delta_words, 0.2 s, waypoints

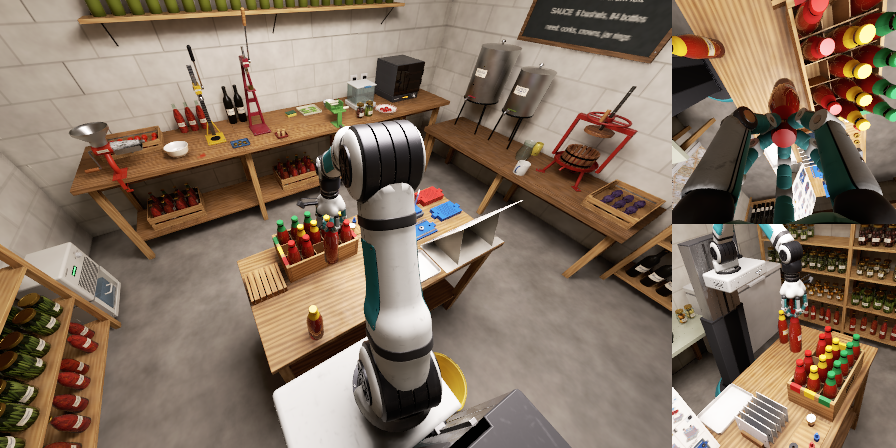R -19 654 629, 0 100 -1, 70 0 72, 21, tips 0 -19 146, 19 -5 147, 10 15 145, -10 15 146, -18 -5 146. Base. Camera 1010, 0 72 70, 100 0 0

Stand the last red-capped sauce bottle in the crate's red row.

R left 40 up 47 away 72 tipaway 0 close 14t500526482i464509473m483473477r520472474l535507474
